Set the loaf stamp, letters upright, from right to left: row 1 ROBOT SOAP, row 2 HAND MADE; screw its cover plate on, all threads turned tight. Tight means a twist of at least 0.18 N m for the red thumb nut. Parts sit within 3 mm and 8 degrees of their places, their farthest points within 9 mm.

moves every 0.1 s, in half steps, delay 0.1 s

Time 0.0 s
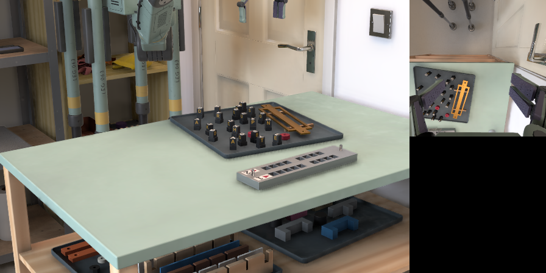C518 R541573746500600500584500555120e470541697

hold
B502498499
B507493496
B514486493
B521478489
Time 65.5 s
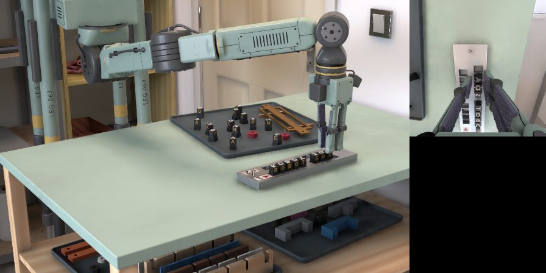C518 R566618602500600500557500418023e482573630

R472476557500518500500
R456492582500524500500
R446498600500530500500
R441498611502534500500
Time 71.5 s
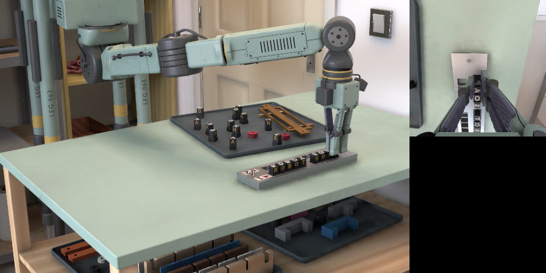C518 R571622604500600500558500418012e486575632

hold
hold
R500504500500500500511
hold
hold
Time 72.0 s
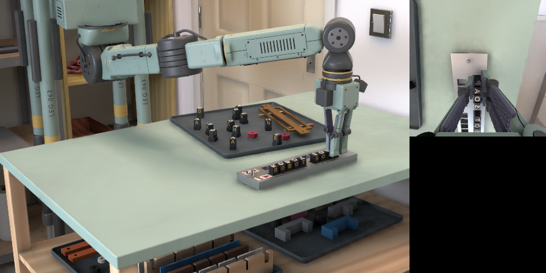C518 R571622604500600500558500418014e486576631

hold
R500498500
hold
R500492500
R500480500
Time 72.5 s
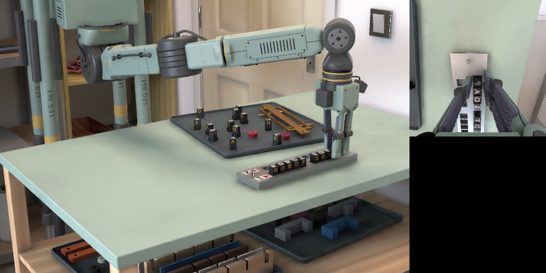C518 R571622604500600500558500418023e486576631

R497466503500502500500
R489456512500508500500
R471460528500522500500
R447476551500536500500
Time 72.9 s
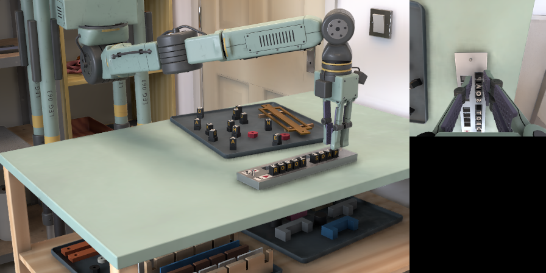C518 R570616605500600500556500417023e485573632

R423490572502552500500
R407496589502566500500
R397500599502572500500e392492460
R393502604502574500500
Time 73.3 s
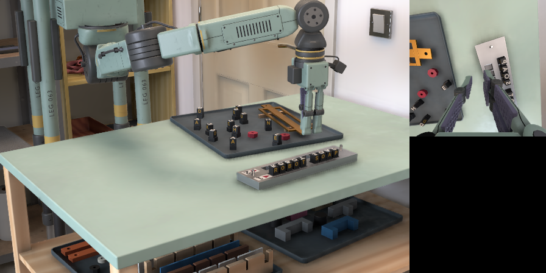C518 R555613619500600499523499403023e466569622

R396504603504574501500
R396506603503574503500
R404510593503568503500
R418514577503558503500
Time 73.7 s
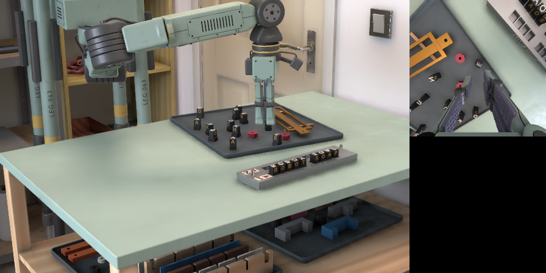C518 R533614639501600499471499404023e446565617

R439512558504542501500
R462508538502526500500
R480504522501516502500
R492502508
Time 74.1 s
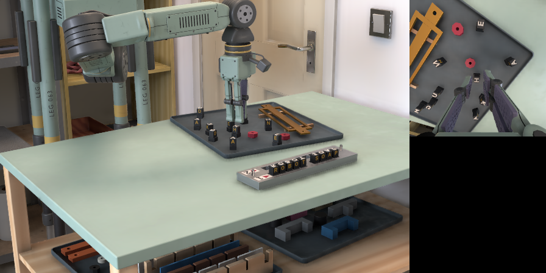C518 R519616652501600499443500418023e436561618

hold
hold
hold
R502518500
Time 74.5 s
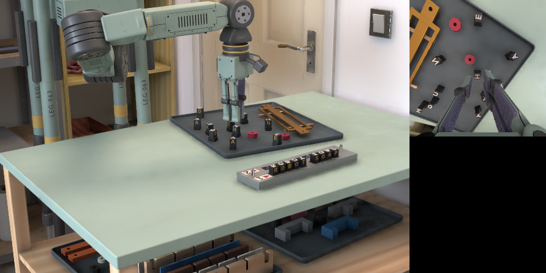C518 R518616653500600500440500420023e436561618

R502534500
R500534502
R500522500500500498486
R500512500
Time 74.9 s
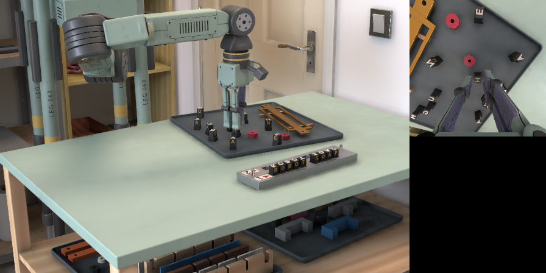C518 R519621653499600500440500420023e436563617

R500508500
R500504500
hold
hold
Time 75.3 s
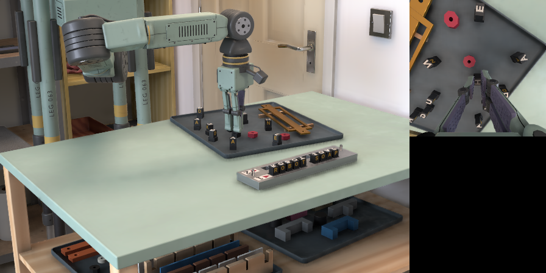C518 R519623653500600500440500420012e436564617

R500502500500500500496
hold
hold
R500486500500500500504
